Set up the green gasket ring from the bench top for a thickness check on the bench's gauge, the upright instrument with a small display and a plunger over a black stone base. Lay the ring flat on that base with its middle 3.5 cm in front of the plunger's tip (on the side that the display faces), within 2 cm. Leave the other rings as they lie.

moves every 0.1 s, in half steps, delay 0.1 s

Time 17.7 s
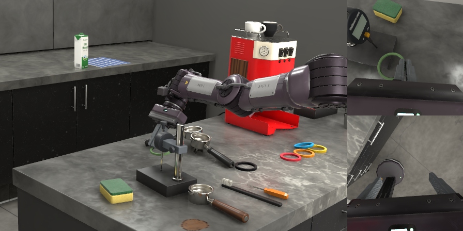C516 R723578650500600500600500504110e743504574 L492646666458579455426500568004e549589609

L497506476496498504500
L491512458492498506500
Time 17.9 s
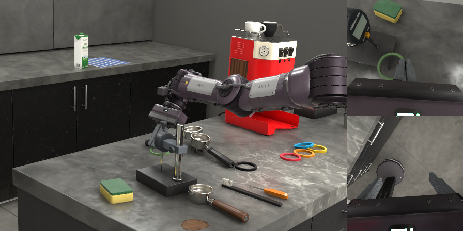C516 R723578650500600500600500504110e743504574 L492646665458579455426500568004e548589609

L489518452492500506500
L491522454492500506500
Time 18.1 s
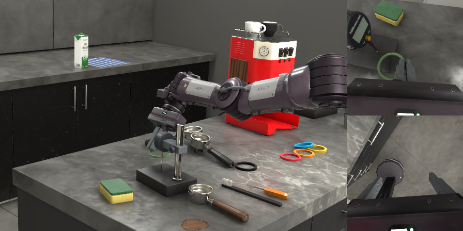C516 R723578649500600500600500504110e743504574 L491647663457577453426500567004e547592607

L495522466
L497518480
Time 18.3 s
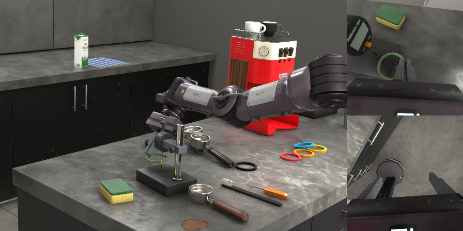C516 R723578649500600500600500504110e743504574 L489650657455574450426501567004e546596603

L500512488
L502508492500500500518
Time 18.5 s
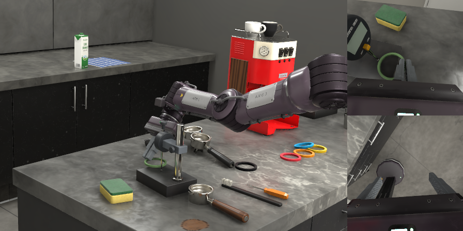C516 R723578649500600500600500504110e743504574 L488652655455574449426501567004e545597602

hold
hold
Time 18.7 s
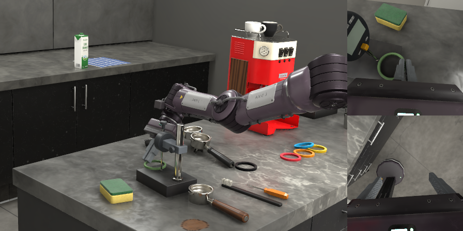C516 R723578650500600500600500504110e743505575 L488654654455573449426501567004e545598602

hold
hold
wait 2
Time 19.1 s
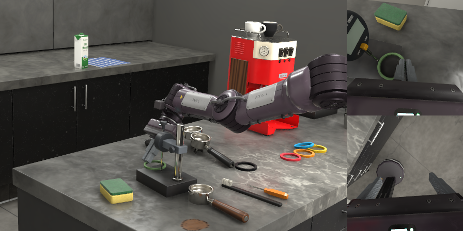C516 R723578649500600500600500504110e743504574 L488654654455573449426501567004e545598602

hold
hold
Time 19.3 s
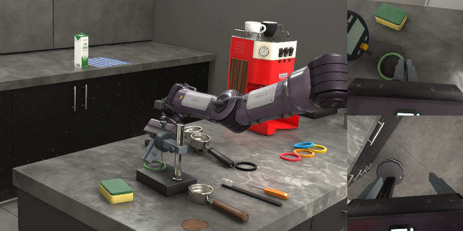C516 R723578649500600500600500504110e743504574 L488654654455573449426501567013e545598602

hold
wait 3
L504496494
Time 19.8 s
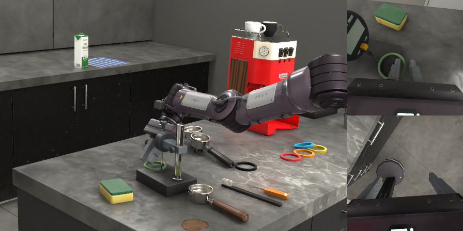C516 R723578649500600500600500504110e743504575 L488654654455573449426501567022e545598602

L506496494
L506496494
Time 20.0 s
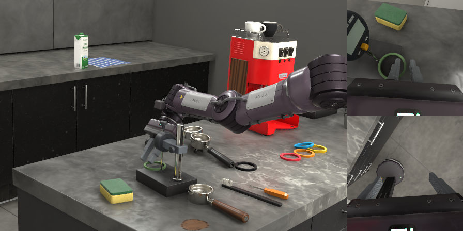C516 R723578650500600500600500504110e743504575 L488654654455573449426501567022e545598602

hold
hold
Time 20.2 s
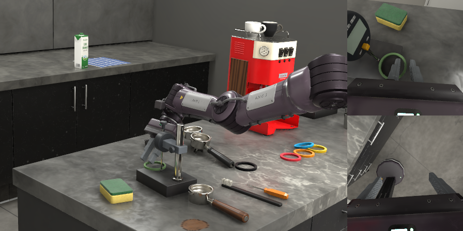C516 R723578649500600500600500504110e743504574 L488654654455574449426501567022e545598602

L506486500
L508472504
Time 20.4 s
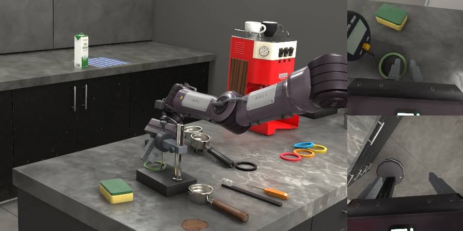C516 R723578649500600500600500504110e743504574 L488654654455574449426501567022e545598601

L514456514
L521444527
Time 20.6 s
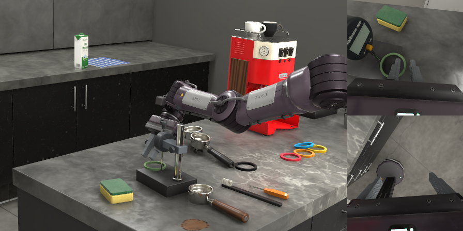C516 R723578650500600500600500504110e743504575 L489651655455574449426501567022e546598602

L529434541
L537434549
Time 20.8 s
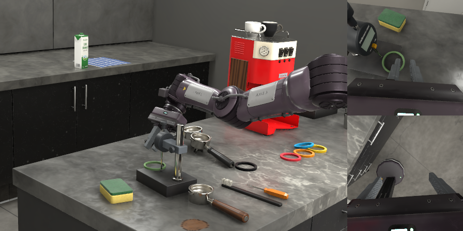C516 R723578649500600500600500504110e743504575 L491644660455574449426501567022e547596604

L535446545
L527464533
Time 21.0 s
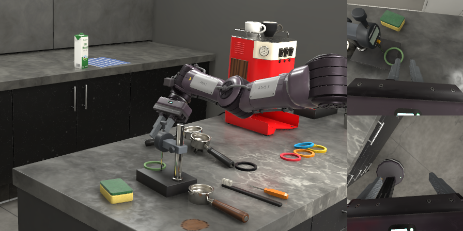C516 R723578650500600500600500504110e743504575 L495637666455574449426501567022e549590609

L516480512
L506492498
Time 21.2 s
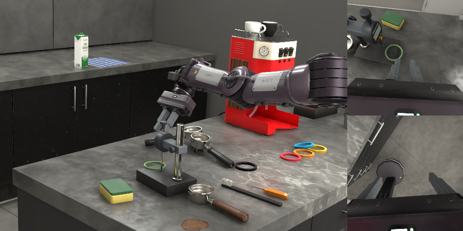C516 R723578650500600500600500504110e743504574 L497634669455573449426501567022e552584613

hold
hold
